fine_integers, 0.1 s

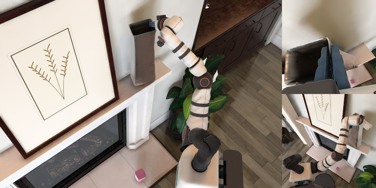R 346 -627 1581, 52 -61 -60, -82 -55 -15, 7. Camera 265 475 2574, 6 -56 -82, -99 -15 3
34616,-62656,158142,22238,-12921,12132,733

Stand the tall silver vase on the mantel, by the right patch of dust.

34377,-62602,158595,22143,-12965,12384,0
